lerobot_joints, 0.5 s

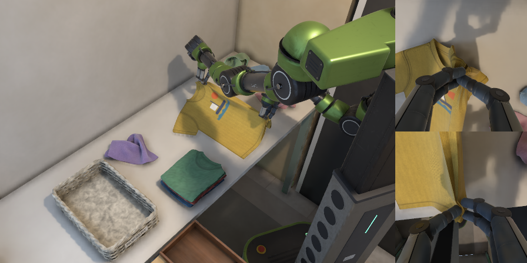R joints -32 12 100 39 -103 106, 434 69 926, 2 -3 -100, 46 -89 4, 0, tips 0 -7 142, 12 8 144, -12 8 144. L joints 7 48 40 38 -75 105, 755 242 927, 0 1 -100, 47 -88 -1, 0, tips 0 2 140, 12 -1 143, -12 -9 145. Torso joints 682. Base. Camera -593 748 2050, 66 -23 -72, -32 -95 1
{"right_j1.pos": -31.7, "right_j2.pos": 11.6, "right_j3.pos": 99.5, "right_j4.pos": 38.8, "right_j5.pos": -103.5, "right_j6.pos": 106.4, "right_grip.pos": 0, "right_thumb_x.pos": 0.0, "right_thumb_y.pos": -7.1, "right_thumb_z.pos": 141.9, "right_index_x.pos": 11.5, "right_index_y.pos": 8.3, "right_index_z.pos": 144.3, "right_middle_x.pos": -11.5, "right_middle_y.pos": 7.8, "right_middle_z.pos": 144.2, "left_j1.pos": 7.2, "left_j2.pos": 48.3, "left_j3.pos": 39.5, "left_j4.pos": 37.7, "left_j5.pos": -74.9, "left_j6.pos": 105.2, "left_grip.pos": 0, "left_thumb_x.pos": 0.0, "left_thumb_y.pos": 1.5, "left_thumb_z.pos": 140.2, "left_index_x.pos": 11.5, "left_index_y.pos": -1.5, "left_index_z.pos": 142.6, "left_middle_x.pos": -11.5, "left_middle_y.pos": -8.9, "left_middle_z.pos": 145.3, "t1.pos": 681.5, "forward.pos": 0.0, "left.pos": 0.0, "turn_left.pos": 0.0}

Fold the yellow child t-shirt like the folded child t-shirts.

{"right_j1.pos": -31.4, "right_j2.pos": 13.0, "right_j3.pos": 109.5, "right_j4.pos": 35.4, "right_j5.pos": -108.9, "right_j6.pos": 112.9, "right_grip.pos": 0, "right_thumb_x.pos": 0.0, "right_thumb_y.pos": 15.5, "right_thumb_z.pos": 128.0, "right_index_x.pos": 11.5, "right_index_y.pos": -10.1, "right_index_z.pos": 135.2, "right_middle_x.pos": -11.5, "right_middle_y.pos": -10.8, "right_middle_z.pos": 135.0, "left_j1.pos": 8.1, "left_j2.pos": 46.3, "left_j3.pos": 53.0, "left_j4.pos": 40.7, "left_j5.pos": -81.3, "left_j6.pos": 113.0, "left_grip.pos": 0, "left_thumb_x.pos": 0.0, "left_thumb_y.pos": -16.5, "left_thumb_z.pos": 129.0, "left_index_x.pos": 11.5, "left_index_y.pos": 12.1, "left_index_z.pos": 135.1, "left_middle_x.pos": -11.5, "left_middle_y.pos": 12.5, "left_middle_z.pos": 134.6, "t1.pos": 681.6, "forward.pos": 0.1, "left.pos": 0.0, "turn_left.pos": 0.0}
